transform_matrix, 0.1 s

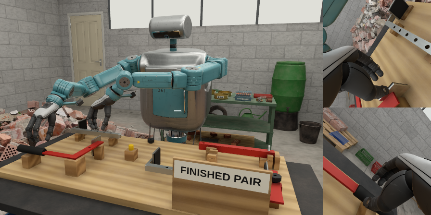R 740 -298 914, 26 0 -97, 97 0 26, 40, tips 15 19 124, 21 74 125, 4 74 125. L 567 -168 923, 26 0 -97, 0 100 0, 23, tips 15 -28 125, 22 -66 126, 5 -66 126. Base. Camera 1410 408 1222, -92 -33 -22, -34 94 0
right matrix: 0.004 0.966 0.260 0.740 1.000 -0.003 -0.005 -0.298 -0.004 0.260 -0.966 0.914; gripper: 0.040; thumb: 0.015 0.019 0.124; index: 0.021 0.074 0.125; middle: 0.004 0.074 0.125
left matrix: -0.966 0.004 0.259 0.567 0.003 1.000 -0.002 -0.168 -0.259 -0.001 -0.966 0.923; gripper: 0.023; thumb: 0.015 -0.028 0.125; index: 0.022 -0.066 0.126; middle: 0.005 -0.066 0.126
base: 0.000 0.000 0.000

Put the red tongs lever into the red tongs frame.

right matrix: 0.000 0.965 0.261 0.745 1.000 -0.001 0.003 -0.297 0.003 0.261 -0.965 0.901; gripper: 0.039; thumb: 0.015 0.020 0.124; middle: 0.004 0.075 0.125
left matrix: -0.966 0.004 0.259 0.571 0.003 1.000 -0.003 -0.167 -0.259 -0.002 -0.966 0.911
